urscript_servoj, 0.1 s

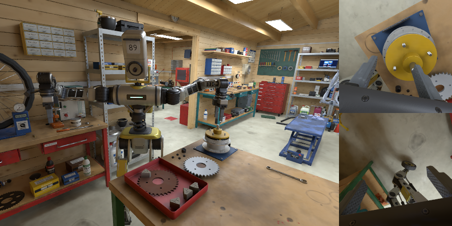R joints 105 105 -78 124 -78 114 80, 243 -442 212, 1 0 -100, -86 -50 0, 110. L joints 78 138 -66 124 -73 98 -97, 121 509 200, 0 0 -100, 100 9 0, 66. Torso joints 418. Base. Camera 1174 167 500, -97 3 -26, 3 100 3
servoj([1.8349, 1.8409, -1.3648, 2.1606, -1.3684, 1.9864, 1.3963]) # right
rq_move(1) # right
servoj([1.3573, 2.4166, -1.1548, 2.1572, -1.2800, 1.7052, -1.6895]) # left
rq_move(102) # left
set_torso([0.418])
set_base([0.000, 0.000, 0.0000])

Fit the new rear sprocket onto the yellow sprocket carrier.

servoj([1.8346, 1.8407, -1.3646, 2.1609, -1.3685, 1.9865, 1.3972]) # right
servoj([1.3578, 2.4167, -1.1557, 2.1553, -1.2802, 1.7054, -1.6918]) # left
set_base([0.000, 0.000, 0.0835])
